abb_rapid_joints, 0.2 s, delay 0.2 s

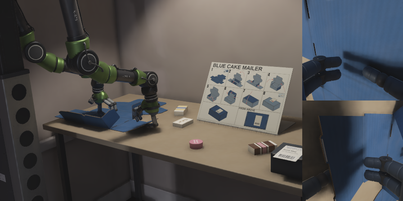R joints 12 0 74 -6 -69 -100, 438 -229 806, 5 55 -83, -4 84 55, 34, tips 0 -26 129, 12 25 131, -12 25 131. L joints -21 10 59 -13 -69 -64, 482 26 793, 7 -48 -87, 5 88 -48, 32, tips 0 24 127, 12 -25 130, -12 -25 130. Torso joints 798. Base. Camera -941 -1448 1423, 74 62 -26, 62 -78 -7
T_ROB_R: MoveAbsJ [11.6,-0.5,73.8,-6.3,-68.5,-99.6], vmax, fine, tool0;
T_ROB_R: g_MoveTo 34.1;
T_ROB_R: Set_thumb [0.0,-26.2,129.4];
T_ROB_R: Set_index [11.5,25.0,130.7];
T_ROB_R: Set_middle [-11.5,25.0,130.7];
T_ROB_L: MoveAbsJ [-21.3,10.5,58.7,-13.1,-69.4,-64.0], vmax, fine, tool0;
T_ROB_L: g_MoveTo 31.8;
T_ROB_L: Set_thumb [0.0,24.0,127.3];
T_ROB_L: Set_index [11.5,-24.9,130.5];
T_ROB_L: Set_middle [-11.5,-24.9,130.5];
Set_torso [798.2];
Set_base [0.0,0.0,0.0];

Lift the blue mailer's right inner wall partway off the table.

T_ROB_R: MoveAbsJ [9.3,-4.0,82.8,-6.3,-72.0,-97.7], vmax, fine, tool0;
T_ROB_R: Set_thumb [0.0,-26.3,129.3];
T_ROB_R: Set_index [11.5,24.7,130.8];
T_ROB_R: Set_middle [-11.5,24.7,130.8];
T_ROB_L: MoveAbsJ [-20.9,11.0,55.5,-12.1,-66.6,-64.3], vmax, fine, tool0;
T_ROB_L: g_MoveTo 55.1;
T_ROB_L: Set_thumb [0.0,47.2,135.3];
T_ROB_L: Set_index [11.5,-24.6,130.6];
T_ROB_L: Set_middle [-11.5,-24.6,130.6];
Set_torso [797.0];
